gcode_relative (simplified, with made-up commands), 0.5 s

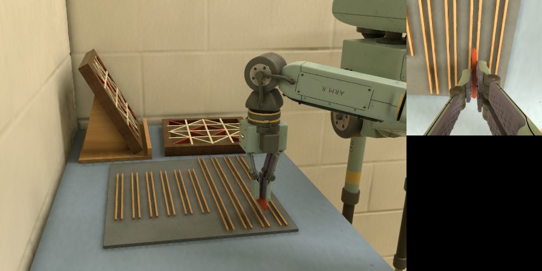R 561 120 882, 1 1 -100, -99 13 0, 5. Base. Camera 956 851 1281, -33 -89 -32, -94 34 0

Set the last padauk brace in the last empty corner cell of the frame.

G91 G1 X-28.3 Y-87.0 Z25.8 A-0.7 B-0.3 C19.4 S0.0
